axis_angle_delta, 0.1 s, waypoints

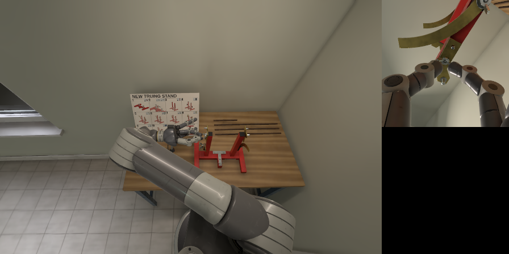R 430 228 255, 22 -98 0, 88 19 -44, 8, tips 0 -16 176, 30 123 158, 0 14 178, -30 126 156. Base. Camera 9 172 980, 54 12 -83, 22 -98 0

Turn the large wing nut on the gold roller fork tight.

position: 0.0 -0.1 0.1; rotation: -0.22 0.98 -0.01 13.6; gripper: 0.8; thumb: 0.0 0.0 0.0; index: 0.0 0.2 -0.2; middle: 0.0 0.0 -0.1; ring: 0.0 0.0 -0.1
base: 0.0 0.0 0.0
